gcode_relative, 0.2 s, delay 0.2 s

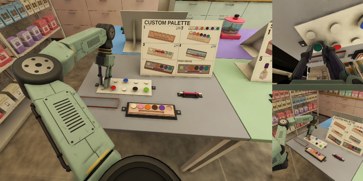R 697 213 32, -44 9 -89, -29 -96 5, 27. Camera 236 6 473, 68 5 -73, 7 -100 0

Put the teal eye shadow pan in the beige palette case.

G91 G1 X-3.4 Y-8.3 Z12.4 A-0.5 B0.0 C-1.0 S23.6
